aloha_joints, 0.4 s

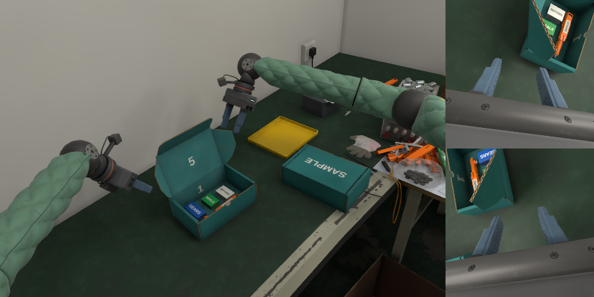R joints 71 41 -61 70 104 -87 -61, 941 -278 918, -6 58 -81, 100 -2 -9, 54. L joints 90 37 -96 83 117 -58 -41, 910 87 918, 3 -58 -81, -98 -18 9, 54. Torso joints 599. Base. Camera 158 338 1557, 65 -48 -59, -65 -76 -10
[1.562, 0.644, -1.668, 1.442, 2.037, -1.021, -0.715, 0.49, 1.231, 0.710, -1.068, 1.226, 1.823, -1.518, -1.066, 0.49, 0.599, 0.000, 0.000, 0.000]

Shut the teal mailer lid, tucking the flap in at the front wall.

[1.560, 0.624, -1.657, 1.418, 1.998, -1.040, -0.833, 0.49, 1.240, 0.689, -1.070, 1.209, 1.785, -1.520, -1.193, 0.49, 0.599, 0.000, 0.000, 0.000]
